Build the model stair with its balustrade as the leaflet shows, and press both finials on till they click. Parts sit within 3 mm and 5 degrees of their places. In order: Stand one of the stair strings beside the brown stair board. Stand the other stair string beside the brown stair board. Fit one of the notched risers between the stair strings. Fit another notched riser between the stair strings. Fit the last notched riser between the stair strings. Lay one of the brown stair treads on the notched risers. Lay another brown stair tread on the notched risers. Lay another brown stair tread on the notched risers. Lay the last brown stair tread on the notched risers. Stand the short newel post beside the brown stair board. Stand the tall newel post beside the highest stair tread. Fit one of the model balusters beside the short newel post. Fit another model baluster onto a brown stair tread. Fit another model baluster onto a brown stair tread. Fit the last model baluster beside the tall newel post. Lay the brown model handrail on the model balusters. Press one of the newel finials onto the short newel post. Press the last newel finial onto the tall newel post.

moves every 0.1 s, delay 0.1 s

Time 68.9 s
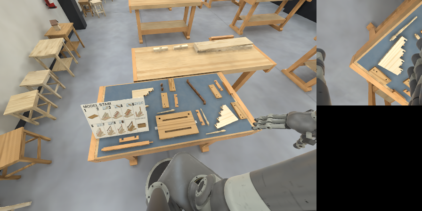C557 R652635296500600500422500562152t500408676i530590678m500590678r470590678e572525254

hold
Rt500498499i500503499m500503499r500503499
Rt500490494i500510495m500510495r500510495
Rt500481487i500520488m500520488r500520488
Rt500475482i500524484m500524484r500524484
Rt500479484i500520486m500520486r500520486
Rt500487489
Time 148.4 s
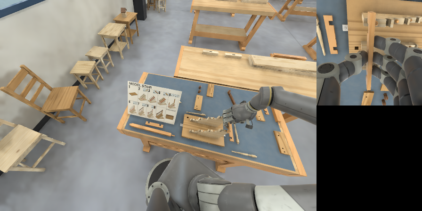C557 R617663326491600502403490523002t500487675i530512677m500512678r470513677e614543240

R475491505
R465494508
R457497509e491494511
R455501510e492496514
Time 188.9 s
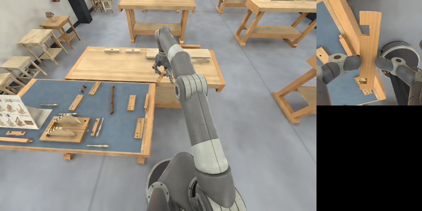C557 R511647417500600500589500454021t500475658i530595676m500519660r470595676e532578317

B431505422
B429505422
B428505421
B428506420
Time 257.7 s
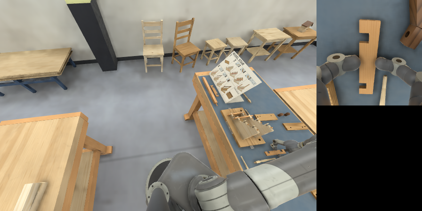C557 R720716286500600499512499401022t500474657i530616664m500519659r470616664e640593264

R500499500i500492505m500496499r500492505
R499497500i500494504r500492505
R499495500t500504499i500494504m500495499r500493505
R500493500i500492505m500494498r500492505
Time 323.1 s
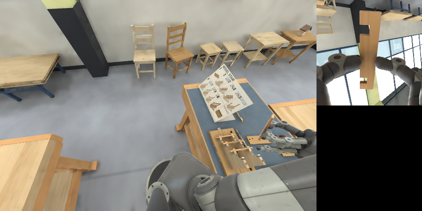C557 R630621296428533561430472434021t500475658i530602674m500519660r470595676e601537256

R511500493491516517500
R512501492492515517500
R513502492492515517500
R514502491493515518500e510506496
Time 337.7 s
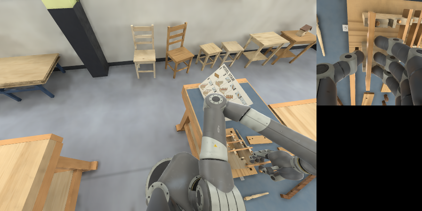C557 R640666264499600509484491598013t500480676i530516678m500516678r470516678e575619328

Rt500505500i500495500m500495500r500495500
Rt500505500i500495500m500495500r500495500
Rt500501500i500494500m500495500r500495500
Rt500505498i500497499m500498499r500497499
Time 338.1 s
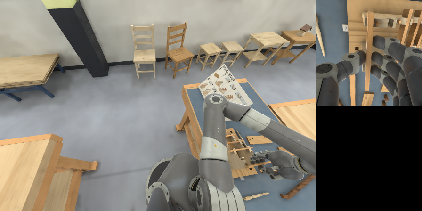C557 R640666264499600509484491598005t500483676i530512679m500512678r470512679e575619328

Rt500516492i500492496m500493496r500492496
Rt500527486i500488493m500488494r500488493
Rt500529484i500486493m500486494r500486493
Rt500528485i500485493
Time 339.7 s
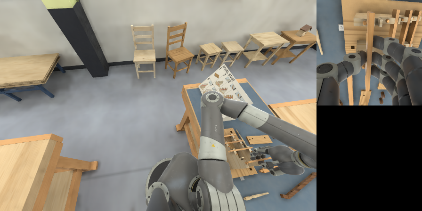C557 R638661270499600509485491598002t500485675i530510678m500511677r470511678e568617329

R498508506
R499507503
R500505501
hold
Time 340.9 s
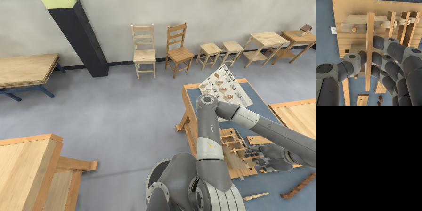C557 R637668273499599511486489598002t500485675i530510678m500511677r470511678e566623329

R500506500
R500505500
R500504500
R500503500
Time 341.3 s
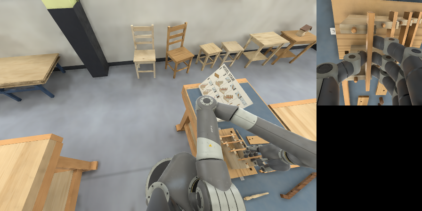C557 R637670273499599511486489598002t500485675i530510678m500511677r470511678e566626329

R500502500
hold
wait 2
R500501499
R500503499
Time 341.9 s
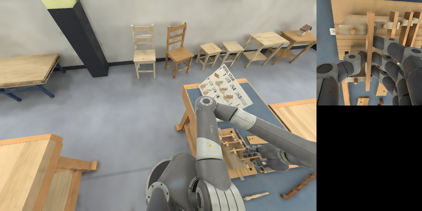C557 R637671273499599511486489598002t500485675i530510678m500511677r470511678e566626329

R500504500
R500504500499500500500
R500504500
R500504500
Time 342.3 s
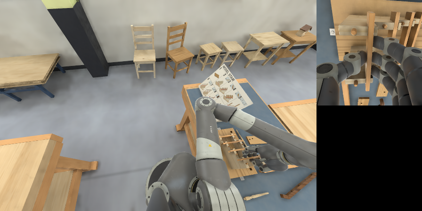C557 R637673273499599510486490598002t500486675i530510678m500511677r470511678e566629329

hold
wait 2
Rt500513494i500492497m500493497r500492497
Rt500501500i500499500m500499500r500499500
Rt500499500i500501500m500501500r500501500
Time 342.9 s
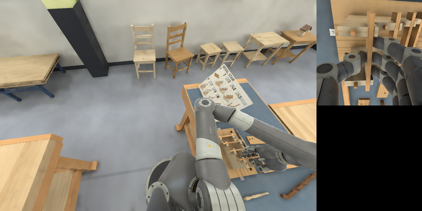C557 R637673273499599510486490598003t500485675i530511678m500511678r470511678e566629329

Rt500498500i500503500m500503500r500503500
Rt500497500i500504500m500504500r500504500
Rt500492500i500510500m500509500r500510500
Rt500491500
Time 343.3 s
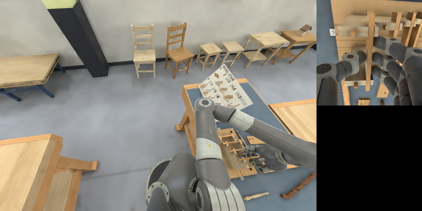C557 R637673273499599510486490598011t500481676i530516678m500516678r470516678e566629329

Rt500495500
Rm500503500
hold
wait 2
R500495500
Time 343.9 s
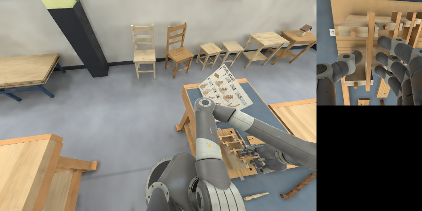C557 R637673273499599510486490598023t500476676i530522678m500522678r470522678e566629329

R500490500
R500484499
R500480500
R500483500
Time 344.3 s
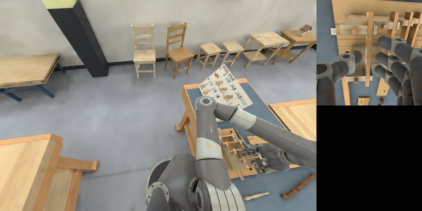C557 R637668272499599510486490598023t500476676i530522678m500522678r470522678e566623329

R500487500
hold
hold
hold
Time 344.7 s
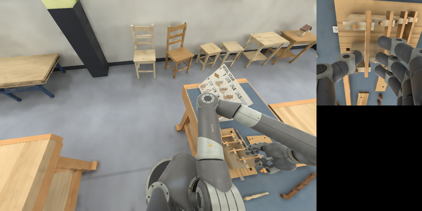C557 R637664273499599510486490598023t500476676i530522678m500522678r470522678e566620330

hold
Rt500495502i500505501m500505502r500505501
Rt500471505i500529504m500529504r500529504
R500499500t500438500i500557501m500560500r500557501
Rt500422486i500578487m500582485r500578487
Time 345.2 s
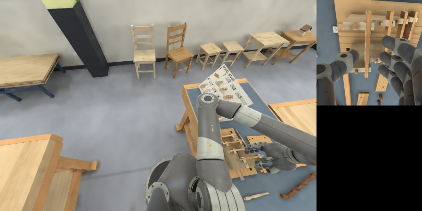C557 R637664273499599510486490598072t500452681i530548683m500548683r470548683e566620330

Rt500433479i500570477r500570477
Rt500454477i500543480m500536485r500543480
Rt500475484i500521487m500519488r500521487
Rr500507495
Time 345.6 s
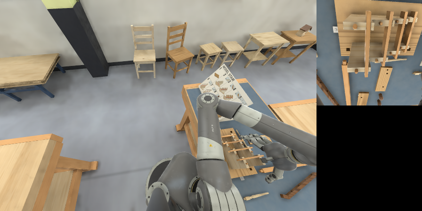C557 R637663273499599510486490598152t500386661i530615662m500612665r470616662e566620330

Rt500494496i500503498
Rt500497497
R501499497500500501500t500511509i500490506m500491505r500491506
R503497491499499504500t500514512i500487509m500487509r500487509
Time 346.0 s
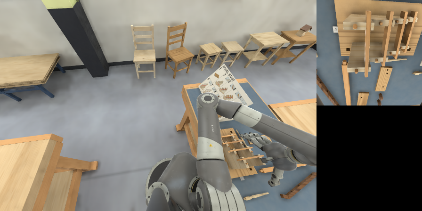C557 R637663272499599510486490598152t500382657i530616661m500616661r470617661e567619329

R506494482497496507500t500511509i500488508m500487508r500488508
R508489472496492511500t500505504i500492505m500493505r500492505
R511486462496489516500t500503502i500497501m500498501
R514484453497485519500t500507504i500496502m500497502r500495503
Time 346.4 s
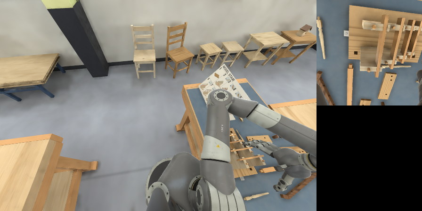C557 R640659260481598504476491597152t500393666i530604669m500604669r470605669e582605325

R517489447499481521500t500501501i500500501m500499500r500499501
R518498446502479520500t500507504i500497502m500496502r500496502
R520509448505477518500t500499499i500501499m500500501r500499500
R523521451509475515500t500506503i500497501m500497502r500496502
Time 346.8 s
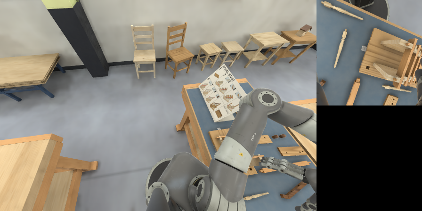C557 R647658237452588497451477584152t500397669i530602671m500602670r470601671e609589307

R528529454513474510500t500498499i500501500m500502499r500501500
R534533457515474505500t500503502i500498502m500499500r500499501
R539533461516474501500t500507504i500495503m500498501r500497502
R544531465516475496500t500497499i500501500m500501500r500502499
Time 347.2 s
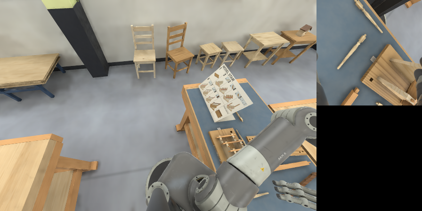C557 R661671218444583495428454552152t500399670i530601672m500602671r470600672e629591286

R547528468515477492500
R546525472512480490500m500502499
R546525474510483488500
R548526474509484486500t500499499
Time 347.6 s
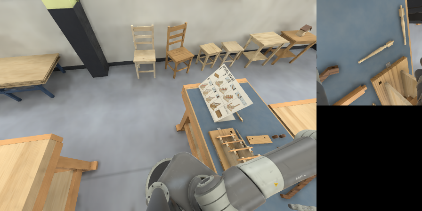C557 R682682204455589497412456517152t500395669i530603671m500603670r470603671e640594267

R550527472508485484500
R550527471506487483500
R549523471505488483500
R547519470503489483500
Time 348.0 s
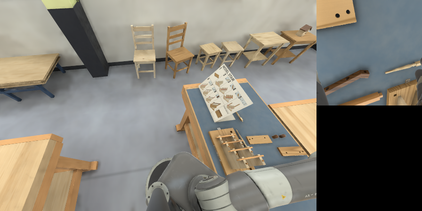C557 R705693191476597499403476493152t500395668i530603671m500603670r470603671e646601250

R541517471502491484500
R533515476501493486500
R524513483500496489500
R516512489500498492500
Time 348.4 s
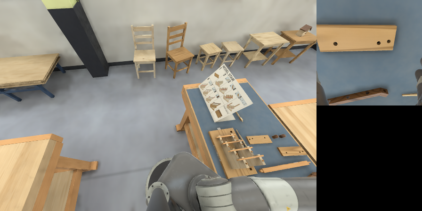C557 R720699180494600500402494482152t500395668i530603671m500603670r470603671e648605238

R508511495500499495500
R503509499
R501506501
hold
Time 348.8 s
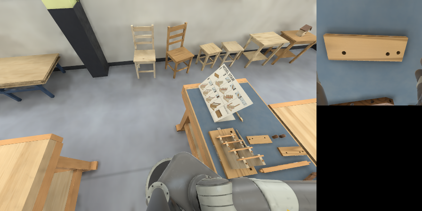C557 R723703179498600500402498481152t500395668i530603671m500603670r470603671e648607236

hold
hold
R500504502500499500500
R500509503
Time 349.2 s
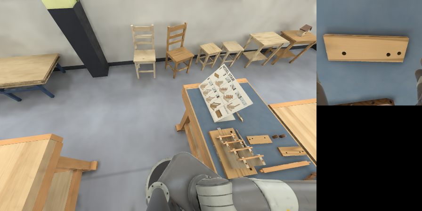C557 R723703179498600500402498480152t500395668i530603671m500603670r470603671e648608236

R500514502500499499500
R500518502
R500518501
R500514500
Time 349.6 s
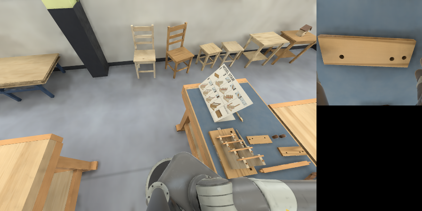C557 R723711180499600500402499480152t500395668i530603671m500603670r470603671e648611236

R500509500
R499505500
R500502500
hold
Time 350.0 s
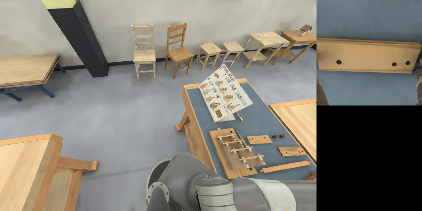C557 R723713180499600500402499480152t500395668i530603671m500603670r470603671e648613236

hold
Rt500504503i500494504m500496503r500495503
Rt500505503i500493504m500495503
Rt500506504i500493504m500495503r500495503
R499501500t500507504i500492504m500495503r500496503
R499502500r500496503
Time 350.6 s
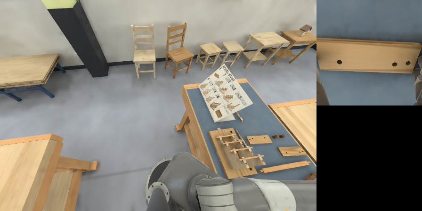C557 R723713180499600500402499480152t500397670i530598674m500599673r470599673e649612236

Rt500501500i500494503m500496502r500495503
Ri500499501m500495503r500493504
Rr500493503
Rt500499500i500499500r500492503
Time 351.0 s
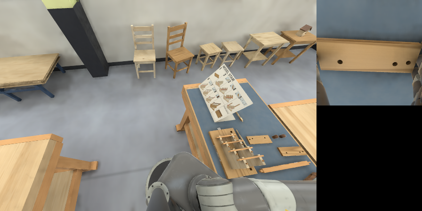C557 R723713180499600499402498480152t500397670i530597675m500596675r470596675e649613236

Rt500499500m500500499r500492503
Rt500503502i500495502m500498501r500496502
Rt500510505i500493503m500495502r500495502
R501502501t500516507i500490504m500491504r500491504
Rt500516507i500490504m500490504r500489504
Rt500515507i500489505r500489505
